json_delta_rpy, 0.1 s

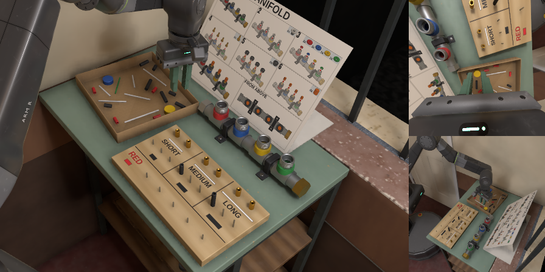R 692 -20 135, -5 2 -100, -82 57 5, 19. Base. Camera -67 -443 855, 63 29 -72, 47 -88 7

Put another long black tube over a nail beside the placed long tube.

{"arm": {"position": {"x": 11.8, "y": 15.8, "z": -9.9}, "rotation": {"roll": -3.5, "pitch": 2.1, "yaw": -0.8}}}
